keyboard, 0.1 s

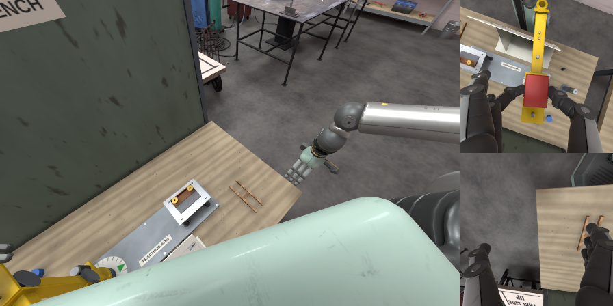R 313 620 356, 3 99 17, -70 14 -70, 126, tips 0 -86 138, 23 85 140, 0 85 140, -23 84 140. L -499 393 -45, 38 90 -21, -50 0 -87, 31, tips 0 25 144, 23 -81 144, 0 -24 146, -23 -79 145. Base. Camera 836, 0 83 56, 100 0 0

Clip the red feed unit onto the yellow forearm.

L> f5 s1 x15
